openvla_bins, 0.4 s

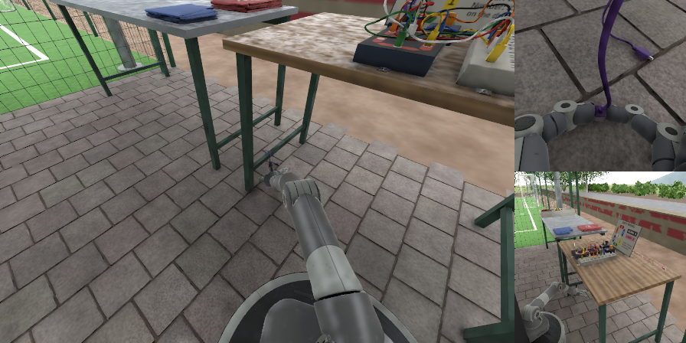R 80 36 1283, -12 -8 99, 97 -20 11, 7, tips 0 -17 157, 30 125 157, 0 14 160, -30 120 161. Base. Head 17 46. Camera 969, 0 -70 -72

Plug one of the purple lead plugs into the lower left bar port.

129 127 125 128 128 128 0 128 128 128 128 128 128 128 128 128 128 128 129 128 128 128 128 128
